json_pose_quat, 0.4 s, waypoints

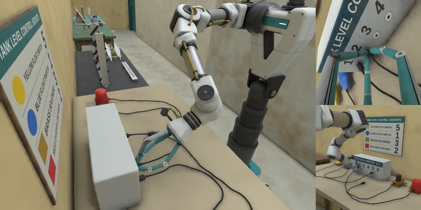R 694 184 57, 84 3 -54, -54 -2 -84, 9, tips 0 -7 198, 12 4 199, -12 4 200. Base. Camera 793 578 535, -32 -78 -53, -93 36 3
{"arm": {"position": [0.694, 0.184, 0.057], "rotation": [0.344, -0.632, 0.611, -0.330], "gripper": 0.009, "thumb": [0.000, -0.007, 0.198], "index": [0.012, 0.004, 0.199], "middle": [-0.012, 0.004, 0.200]}, "base": [0.000, 0.000, 0.000]}

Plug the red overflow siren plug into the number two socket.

{"arm": {"position": [0.691, 0.184, 0.058], "rotation": [0.342, -0.633, 0.612, -0.329], "gripper": 0.021, "thumb": [0.000, -0.016, 0.198], "index": [0.018, 0.009, 0.199], "middle": [-0.018, 0.009, 0.200]}, "base": [0.000, -0.001, 0.000]}
